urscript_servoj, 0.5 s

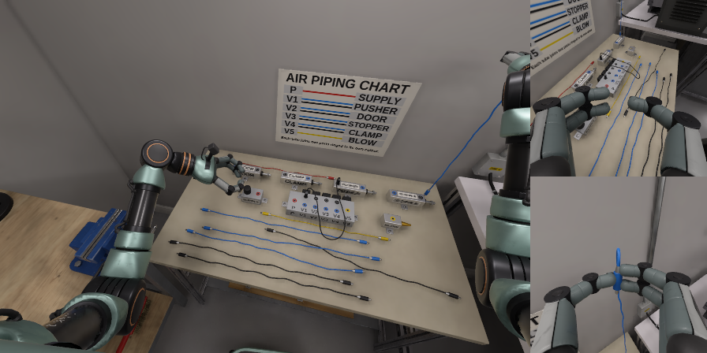R joints 43 29 94 -16 -62 120, 710 -538 562, 79 -61 -9, -61 -79 0, 4, tips 0 -12 129, 12 9 131, -12 9 131. L joints 20 13 95 69 -89 30, 560 113 266, 23 -83 -50, -96 -26 0, 22, tips 0 20 129, 12 -19 131, -12 -19 131. Torso joints 810. Base. Camera 132 7 769, 66 7 -75, 10 -100 0
servoj([0.7496, 0.4991, 1.6371, -0.2799, -1.0873, 2.0976]) # right
rq_move(248) # right
set_thumb([0.000, -0.012, 0.129]) # right
set_index([0.012, 0.009, 0.131]) # right
set_middle([-0.012, 0.009, 0.131]) # right
servoj([0.3510, 0.2255, 1.6649, 1.2124, -1.5620, 0.5221]) # left
rq_move(211) # left
set_thumb([0.000, 0.020, 0.129]) # left
set_index([0.012, -0.019, 0.131]) # left
set_middle([-0.012, -0.019, 0.131]) # left
set_torso([0.810])
set_base([0.000, 0.000, 0.0000])

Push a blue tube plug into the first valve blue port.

servoj([0.8004, 0.4977, 1.6325, -0.2628, -1.1192, 2.0603]) # right
rq_move(255) # right
set_thumb([0.000, 0.000, 0.122]) # right
set_index([0.012, -0.002, 0.125]) # right
set_middle([-0.012, -0.002, 0.125]) # right
set_middle([-0.012, -0.018, 0.131]) # left
set_base([0.000, 0.000, -0.0002])
